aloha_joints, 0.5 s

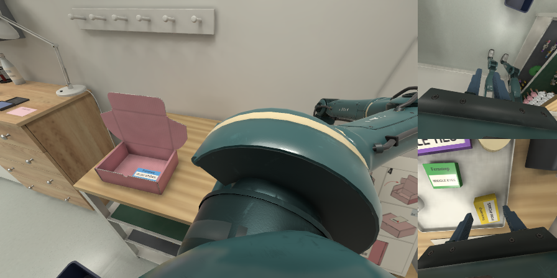R joints 84 139 -115 71 -76 73 2, -114 -686 921, -5 13 -99, -96 -28 1, 67. L joints 85 53 -86 95 98 -100 47, 438 273 1022, -24 -2 -97, 8 -100 1, 26. Torso joints 462. Base. Head -66 39. Camera 64 -78 1402, 32 -71 -63, -91 -41 0
[1.487, 0.926, -1.498, 1.665, 1.703, -1.742, 0.828, 0.23, 1.472, 2.419, -2.006, 1.237, -1.321, 1.270, 0.034, 0.61, 0.462, 0.000, 0.000, 0.000, -1.150, 0.680]

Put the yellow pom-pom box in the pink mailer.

[1.474, 0.926, -1.488, 1.664, 1.695, -1.743, 0.827, 0.23, 1.583, 2.394, -2.115, 1.185, -1.366, 1.213, 0.031, 0.61, 0.465, 0.000, 0.000, 0.000, -1.149, 0.680]
